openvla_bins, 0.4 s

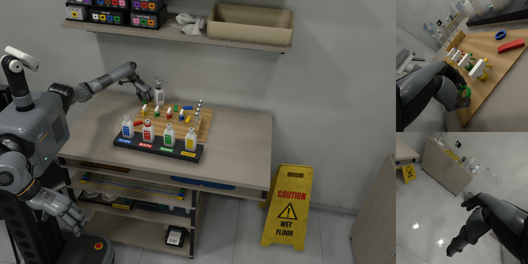R -399 263 1016, -4 79 61, 99 13 -11, 96, tips 17 -13 122, 29 106 123, 6 107 125, -18 107 121. L -332 -199 2158, 7 75 66, -90 -24 36, 28, tips 17 -21 123, 25 -65 125, 6 -66 124, -13 -41 59. Base. Camera 2051, 4 -79 -61

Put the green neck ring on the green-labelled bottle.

128 128 128 128 128 128 255 128 128 128 128 128 128 128 128 128 128 128 128 142 124 56 120 129 140 35 128 127 129 128 128 128 128 128 128 128 127 127 128 128 128
